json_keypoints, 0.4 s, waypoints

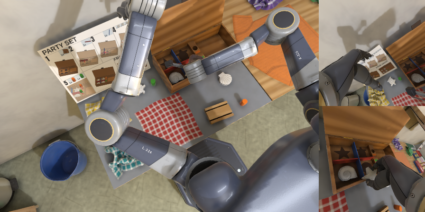R 494 -26 121, -1 0 -100, 72 -70 0, 17, tips 15 25 124, 16 68 125, 6 45 63, -10 42 56, -22 42 51. L 590 152 418, 0 0 -100, -100 0 0, 96, tips 15 12 123, 21 -106 124, 4 -106 125, -13 -107 122, -28 -104 102. Base. Camera 162 301 946, 29 -14 -95, -47 -88 -1
{"right": {"points": [494.8, -26.0, 240.7, 480.9, -13.6, 120.7, 507.2, -39.1, 120.7], "thumb": [15.1, 25.3, 124.0], "index": [15.8, 68.3, 125.2], "middle": [6.2, 45.3, 62.7], "ring": [-10.5, 42.4, 56.1], "little": [-22.0, 41.9, 50.5]}, "left": {"points": [590.2, 152.1, 537.7, 531.9, 152.0, 417.9, 647.9, 152.1, 417.6], "thumb": [15.1, 12.0, 123.1], "index": [21.1, -105.6, 124.2], "middle": [4.0, -106.2, 125.3], "ring": [-12.5, -106.9, 121.5], "little": [-28.1, -104.4, 102.2]}, "base": [0.0, 0.0, 0.000]}

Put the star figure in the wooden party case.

{"right": {"points": [623.2, 28.0, 233.2, 617.2, 36.1, 113.2, 629.9, 19.3, 113.3], "thumb": [16.1, 39.0, 120.7], "index": [17.4, 54.5, 121.5], "middle": [6.2, 44.6, 63.4], "ring": [-10.7, 42.6, 55.8], "little": [-21.6, 41.9, 50.4]}, "left": {"points": [590.2, 152.4, 538.0, 532.1, 152.4, 418.1, 648.1, 152.4, 417.9]}}
